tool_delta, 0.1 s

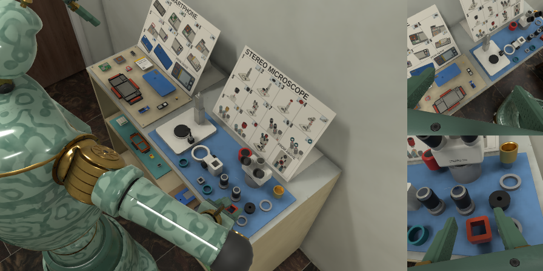R 89 1081 539, 51 58 64, 78 0 -62, 53. L -304 642 965, 61 80 4, -13 14 -98, 110. Base. Camera 1139, 0 80 61, 100 0 0

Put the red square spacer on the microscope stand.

R491500518500500500500 L500500500500500500500
